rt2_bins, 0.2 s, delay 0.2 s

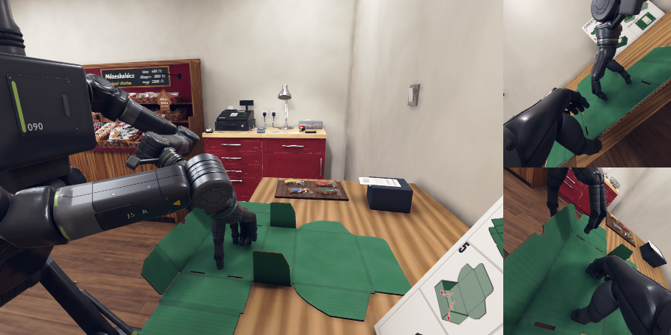R 533 -46 866, -1 1 -100, 14 99 1, 77, tips 15 0 124, 21 93 125, 4 90 124, -12 94 121, -27 92 108. L 438 57 919, 34 -6 -94, -93 14 -35, 67, tips 15 -4 124, 21 -86 125, 4 -86 125, -13 -86 122, -28 -88 109. Base. Camera 691 -535 1189, -20 95 -25, 98 20 -2

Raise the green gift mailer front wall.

0 128 128 128 128 128 128 40 127 128 129 128 128 128 127 130 129 128 128 128 128 128 128 153 127 121 129 137 128 120 128 126 129 128 128 128 128 128 128 128 128 128 128 128 128 128 128 128
